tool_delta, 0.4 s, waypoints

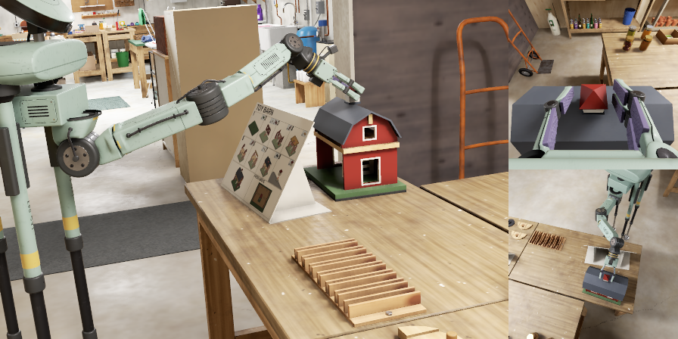R 283 317 2028, 78 60 16, 21 0 -98, 66. Base. Camera 614, -2 26 97, 100 7 0

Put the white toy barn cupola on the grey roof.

R547500406501500499500 B500500500
